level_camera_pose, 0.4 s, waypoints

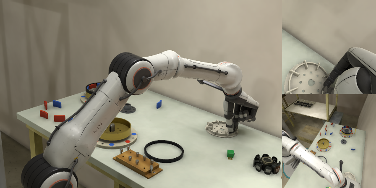R 387 671 1345, 0 100 0, 69 0 72, 0, tips 21 57 176, 24 75 177, 9 61 98, -14 57 87, -30 56 78. Base. Camera 1544, 1 37 93, 100 -4 0
R597668586500600500569500572000t500500500i500500500m500500500r500500500l500500500 B500500500

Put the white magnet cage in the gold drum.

R596665586500600500570500572000t505537483i507466482m500500494r500501495l500501496
